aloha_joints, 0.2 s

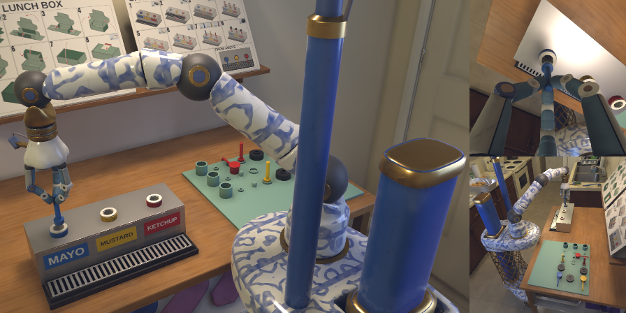R joints -42 47 30 56 -21 81 154, 391 486 215, 0 1 -100, 4 -100 -1, 7, tips 0 -11 146, 11 6 146, -9 5 147. Torso joints 578. Base. Camera -550 630 790, 73 -49 -47, -54 -84 2
[-0.729, 0.826, 0.517, 0.981, -0.373, 1.412, 2.687, 0.05, 0.000, -0.011, 0.146, 0.011, 0.006, 0.146, -0.009, 0.005, 0.147, 0.578, 0.000, 0.000, 0.000]

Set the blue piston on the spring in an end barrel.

[-0.723, 0.810, 0.518, 1.012, -0.375, 1.384, 2.693, 0.00, 0.000, -0.003, 0.142, 0.001, 0.001, 0.141, 0.001, -0.001, 0.141, 0.578, 0.000, 0.000, 0.000]
